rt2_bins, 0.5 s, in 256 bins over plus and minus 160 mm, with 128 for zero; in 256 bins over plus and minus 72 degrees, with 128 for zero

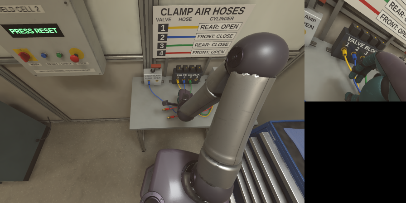R 486 117 94, 37 7 -93, 93 -4 36, 25, tips 15 27 125, 24 66 125, 6 67 126, -10 40 66, -21 39 60. Base. Camera 9 172 762, 52 13 -84, 25 -97 0

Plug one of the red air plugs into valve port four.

0 91 143 114 119 127 158 189 128 128 128 128 128 128 128 128 128 128 128 128 128 128 128 128 128 128
